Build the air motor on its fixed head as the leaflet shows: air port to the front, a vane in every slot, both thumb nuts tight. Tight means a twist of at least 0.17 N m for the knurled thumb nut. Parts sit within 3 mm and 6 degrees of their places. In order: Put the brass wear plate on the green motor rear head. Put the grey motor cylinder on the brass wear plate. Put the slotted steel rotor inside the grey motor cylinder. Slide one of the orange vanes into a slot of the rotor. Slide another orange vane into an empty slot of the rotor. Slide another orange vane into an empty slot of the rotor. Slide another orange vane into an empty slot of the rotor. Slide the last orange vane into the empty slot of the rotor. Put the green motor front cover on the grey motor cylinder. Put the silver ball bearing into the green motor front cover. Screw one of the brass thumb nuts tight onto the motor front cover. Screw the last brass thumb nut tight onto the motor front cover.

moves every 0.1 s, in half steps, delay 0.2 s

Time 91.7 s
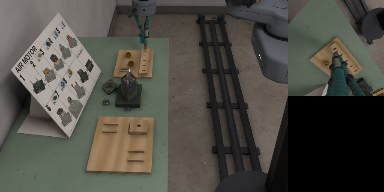C537 R494709624500600500600500499005e527595595

R484468404500442500500
R483466398500440497500
R483468398500440497500
R483468398498438499500
R483468398498438499500
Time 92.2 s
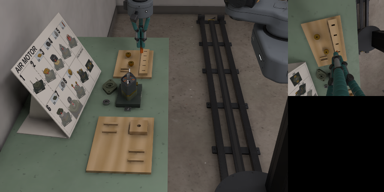C537 R490701599500600501586500551005e525585581

R483468398498440499500
R483468398498440499500
R483470401498440499500
R484470404498442499500
R485474415498448499500
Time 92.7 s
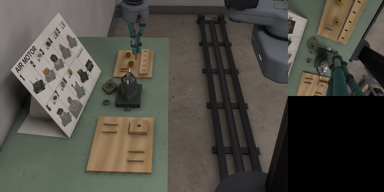C537 R485692574500600501548499588005e525576562

R488482427498454499500
R490490444498466499500
R492496455498474499500
R493500457499476502500
R493502454499474502500
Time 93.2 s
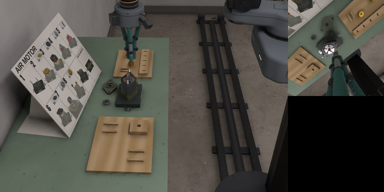C537 R482686552501600500504500600005e525572548

R493512464500476500500
R496526476500478500500
R496540489499482502500
R500544497500488500500
R500528500
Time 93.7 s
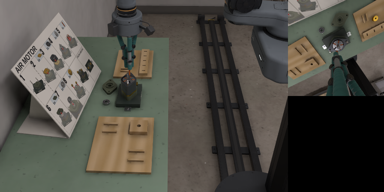C537 R480690542501600500479500598005e523574543

R498508499499498502500
hold
hold
hold
R500506500500496500500
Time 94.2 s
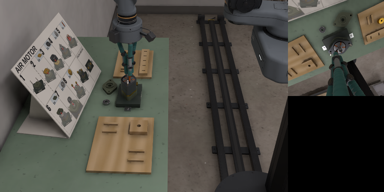C537 R480695542500600500475501597005e520577542

R500510500500492500500
R499510502
R499510502
R500512500
R500512500
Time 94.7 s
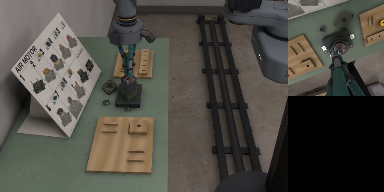C537 R480697542500600499471501596005e519578543

R500510500
R500510500
R500512500
R500512500
R500510500
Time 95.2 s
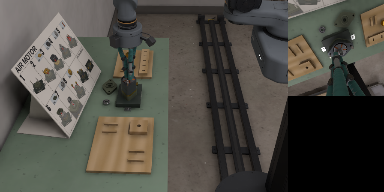C537 R480700542500600499471501596005e517580543

R500510500
R500512500
R500512500
R500510500
R500506500
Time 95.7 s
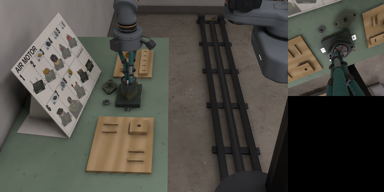C537 R480703542500600499471501596005e516582543

hold
hold
R500500500500500500514
R500500500500500500506
hold
hold
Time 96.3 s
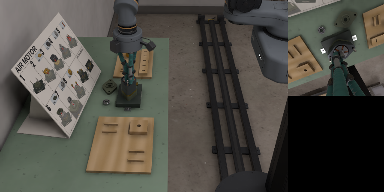C537 R480705542500600499471501596006e515583543

R502502501
hold
hold
hold
hold
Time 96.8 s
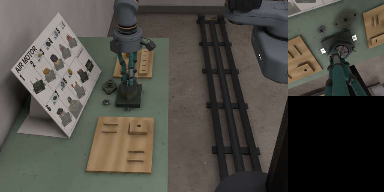C537 R480705542500600500471501596016e515583543

hold
R500484500
R500468500
R500460500500498500500
R500462500501498498540
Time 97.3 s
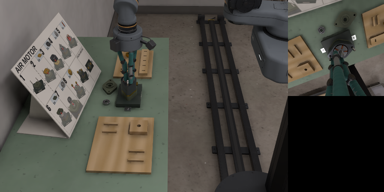C537 R480702542500600499471501596012e516582543

R491470508500496500540
R484482518500494500540
R478492526500494500540
R474500528500494500540
R465508536500492500540
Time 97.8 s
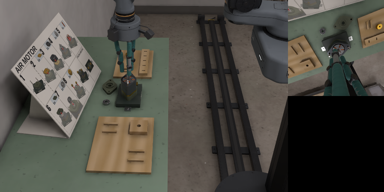C537 R478694544500600500468500595029e519578544

R457516542500490500534
R462520539500490500500
R470520532500492500500
R469528529502492501500
R466540534502490501500
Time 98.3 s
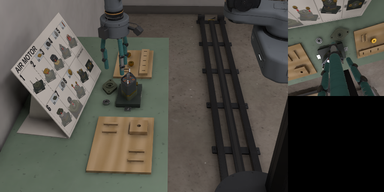C537 R468698554501600499460501592074e514585550

R465558536500488503500
R470570532500490503500
R481566521500494503500
R490550510500496503500
R495524504
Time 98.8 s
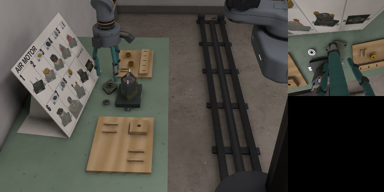C537 R460712563501600500452501588076e507601556

R497508500
hold
R501500498500500500500
hold
R500500500
R500502500
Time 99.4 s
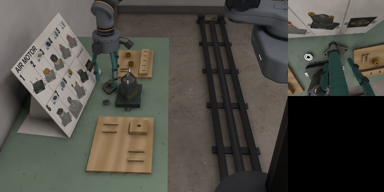C537 R459717563501600500451501587076e505606557

R500512500500502500500
R501524498501504498500
R500528500
R500524500
R502520501
R502518501
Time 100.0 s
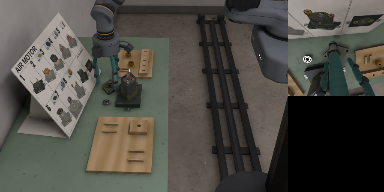C537 R459721563501600500452501588076e504610556

hold
hold
hold
R500500500500500500479
hold
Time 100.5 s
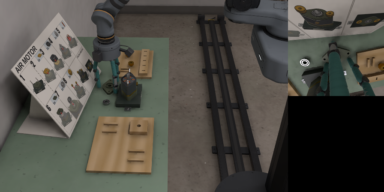C537 R459725563501600500452500588076e503613556

hold
hold
hold
hold
hold
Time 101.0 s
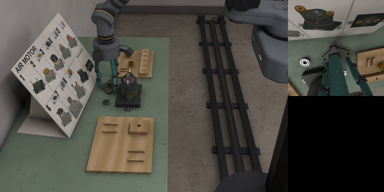C537 R459725563501600500452500588063e503613556

R500500500500500500490
hold
hold
hold
hold
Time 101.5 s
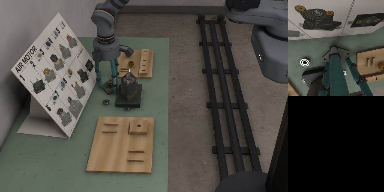C537 R459725563501600500452500588062e503613556

R500486500
R501472498
R501458498
R500448500
R503430500500502500500
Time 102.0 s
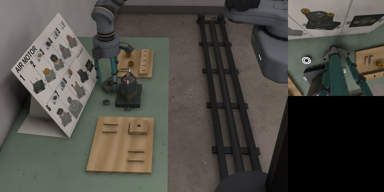C537 R460721563501600500452500588062e504610556

R505414496
R517418488
R526432480
R526456477498502499500
R527474475
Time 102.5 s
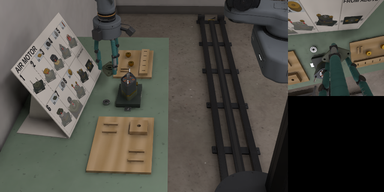C537 R461703562500600500453500588062e509595555

R539480467
R553478455
R558482451501502498500
R554494456
R537508468498502499500
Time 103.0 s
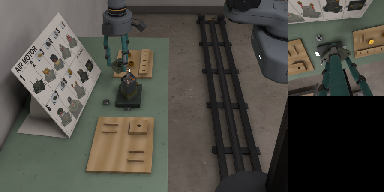C537 R471694554500600500454500589062e517582550

R518516484
R506512495
hold
hold
hold
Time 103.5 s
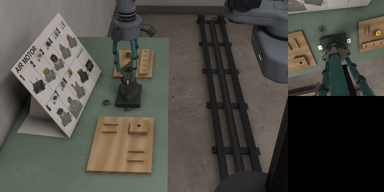C537 R479696547500600500455500589062e520578546

R500502500501500498500
R500506500
R500510500501502498500
R499512502
R499512502500500500500
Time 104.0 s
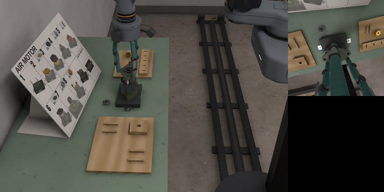C537 R480696547501600500455500589062e519578546

R500510500
R500508500
R500510500
R500512500
R500510500
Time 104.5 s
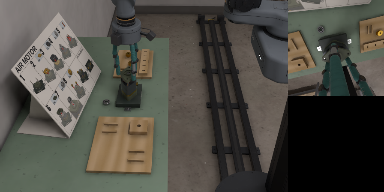C537 R479700547501600500456500590062e517580546

R500510500
R500510500
R500510500
R500510500
hold
